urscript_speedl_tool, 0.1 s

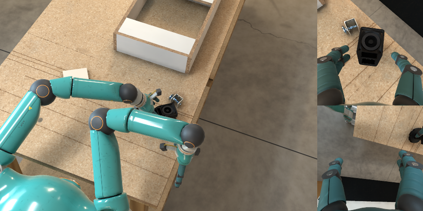R 158 1345 713, -8 99 12, 5 -12 99, 126, tips 0 -75 146, 12 74 147, -12 74 147. L 102 1479 1017, 55 80 22, 38 0 -93, 99, tips 0 60 146, 12 -57 147, -12 -57 147. Camera 1569, 5 81 58, 100 -7 0

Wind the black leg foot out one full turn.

speedl(in_tool([0.000, 0.000, 0.000, 0.00, 0.00, 0.00]), a=5) # right
rq_move(0) # right
set_thumb([0.000, 0.000, 0.000]) # right
set_index([0.000, 0.000, 0.000]) # right
set_middle([0.000, 0.000, 0.000]) # right
speedl(in_tool([-0.001, -0.001, 0.111, 0.00, 0.00, 0.00]), a=5) # left
rq_move(83) # left
set_thumb([0.000, -0.021, 0.001]) # left
set_index([0.000, 0.038, 0.001]) # left
set_middle([0.000, 0.038, 0.001]) # left
